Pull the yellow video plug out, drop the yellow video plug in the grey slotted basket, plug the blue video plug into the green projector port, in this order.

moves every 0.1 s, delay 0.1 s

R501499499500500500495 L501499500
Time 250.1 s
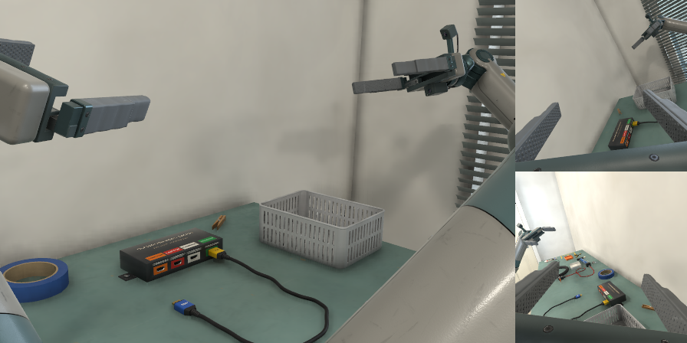C514 R557518519409507459463534587128e660561491 L456511388525507597590535474128e493567298

R496503496500502498500
R488508492501505495492
R478516486502508492500 L502499499
R470521481502511489490
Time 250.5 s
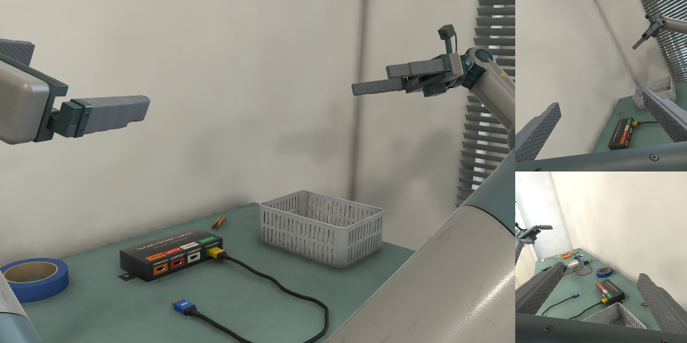C514 R554520518408510461467534588115e660561490 L456511389525507597590535474128e493567298

R463526477502513486500
R459528474503515484491e491506495
R457530473503516483500e484504496
R456531472503517483491e477503496
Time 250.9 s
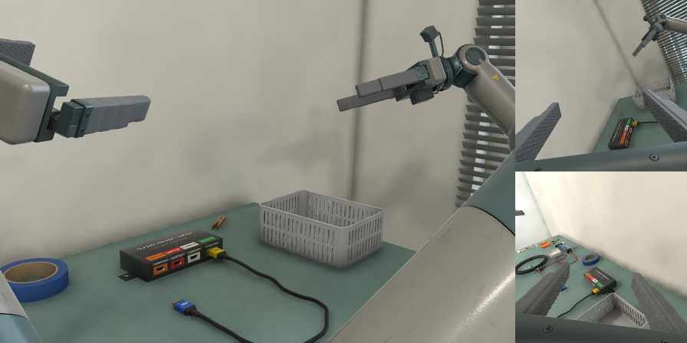C514 R540530509407529477489536593096e659564488 L456511388525507597590535474128e493567298

R457531472503517483500e470501496
R457531472504517483490e462500494
R458531472504517483500e454499492
R458531472504517483491
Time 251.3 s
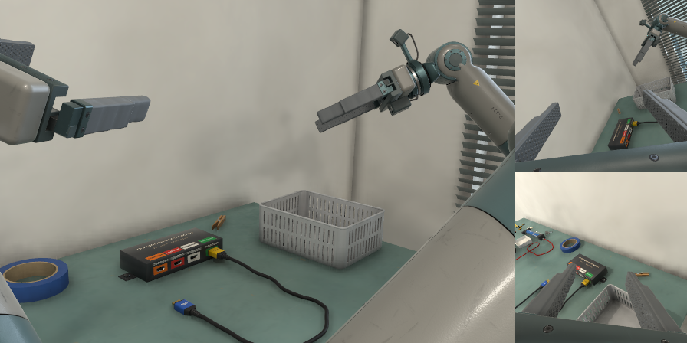C514 R525541500412547496513532594077e648564487 L456511388525507597590535474128e493567298

R459530472503517483500
R459530472503517482491
R460530472503517482500
R460530471504517482492
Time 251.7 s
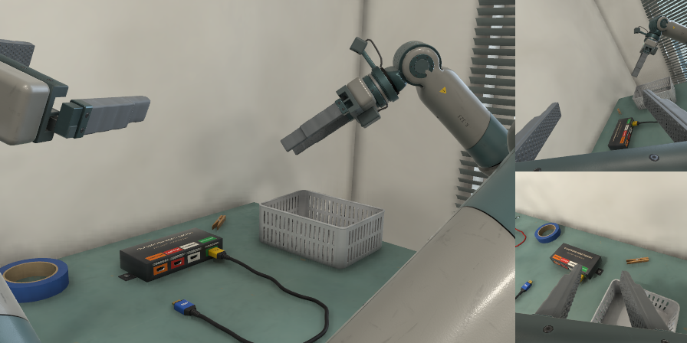C514 R513550493422561511533526591059e634563484 L456511388525507597590535474128e493567298

R460531471504517483500e437481480
R460534470504517483496e441470486
R462539471503516484500e447462492
R465544473503514485500e451458493
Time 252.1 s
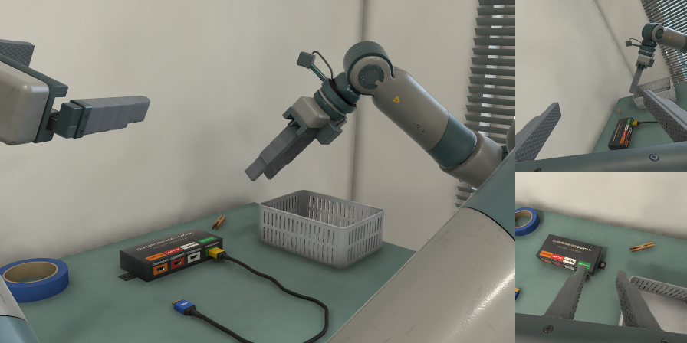C514 R499561483439575527554514583047e614558478 L456511388525507597590535474128e493567298

R470546477503512487500e457461492
R476544481502510490500e463466491
R482538486501507492500e471472492
R487530490500505495500e478478493
